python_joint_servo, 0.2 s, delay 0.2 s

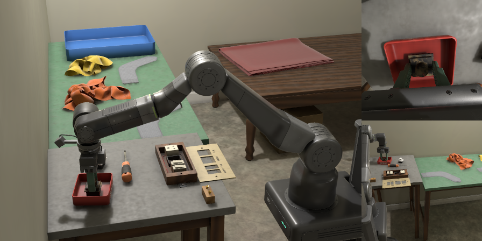R joints 5 59 46 0 74 7, 731 -123 40, 0 0 -100, -20 -98 0, 41. Torso joints 385. Base. Camera 758 1290 960, -19 -87 -45, -98 22 -1
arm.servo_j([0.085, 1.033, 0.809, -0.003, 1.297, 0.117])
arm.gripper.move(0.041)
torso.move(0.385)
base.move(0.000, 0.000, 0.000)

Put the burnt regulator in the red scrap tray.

arm.servo_j([0.086, 1.035, 0.808, -0.001, 1.298, 0.115])
arm.gripper.move(0.062)
